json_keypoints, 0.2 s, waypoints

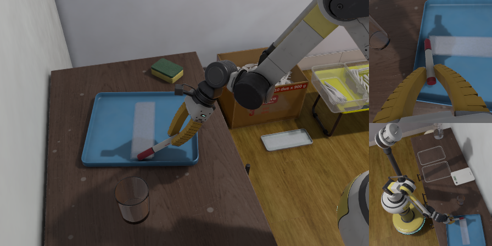R 662 67 869, 37 39 -84, 74 -67 1, 16. Camera 228 708 1725, 37 -60 -71, -85 -52 -1
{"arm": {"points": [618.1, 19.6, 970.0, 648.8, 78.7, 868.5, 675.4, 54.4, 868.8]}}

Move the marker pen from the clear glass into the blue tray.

{"arm": {"points": [614.8, 14.7, 944.7, 641.4, 66.4, 838.7, 663.8, 46.0, 838.7]}}
